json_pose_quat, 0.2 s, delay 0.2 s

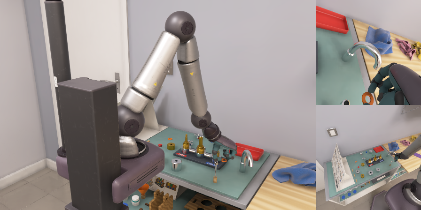R 409 -205 124, 0 -1 -100, 77 -64 1, 10, tips 18 29 107, 18 64 108, 6 45 65, -10 41 58, -22 40 53. Base. Camera -608 -609 724, 77 56 -32, 58 -81 -1
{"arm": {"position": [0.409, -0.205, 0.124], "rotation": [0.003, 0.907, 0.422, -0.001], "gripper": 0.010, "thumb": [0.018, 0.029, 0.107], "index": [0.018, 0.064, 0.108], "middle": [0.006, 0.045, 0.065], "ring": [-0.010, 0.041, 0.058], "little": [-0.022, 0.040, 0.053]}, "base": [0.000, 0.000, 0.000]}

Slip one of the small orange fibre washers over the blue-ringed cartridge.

{"arm": {"position": [0.500, -0.144, 0.137], "rotation": [0.002, 0.906, 0.423, -0.001], "gripper": 0.000, "thumb": [0.017, 0.032, 0.105], "index": [0.019, 0.059, 0.106], "ring": [-0.010, 0.043, 0.057], "little": [-0.022, 0.041, 0.052]}}
